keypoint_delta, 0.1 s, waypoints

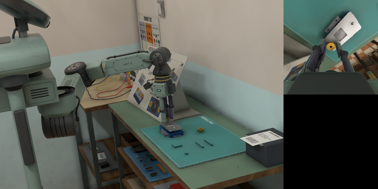R 37 577 1672, 0 100 0, -47 0 -88, 32. Camera 638, -3 27 96, 99 11 0

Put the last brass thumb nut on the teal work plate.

R499501501512499490488499508
